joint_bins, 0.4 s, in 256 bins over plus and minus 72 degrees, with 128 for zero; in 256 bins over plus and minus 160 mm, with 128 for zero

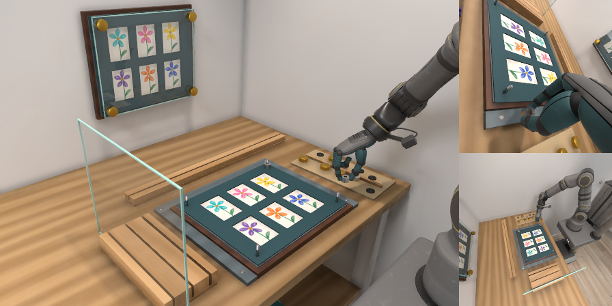R joints 48 14 6 121 46 53 -119, 374 -149 65, 0 -1 -100, 71 70 0, 5, tips 13 26 104, 13 50 106, 5 37 58. Torso joints 531. Base. Camera 7 580 511, 64 -62 -45, -68 -73 2

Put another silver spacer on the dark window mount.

126 125 130 134 129 127 124 0 128 128 128 128 128 128 128 128 126 128 128 128 128
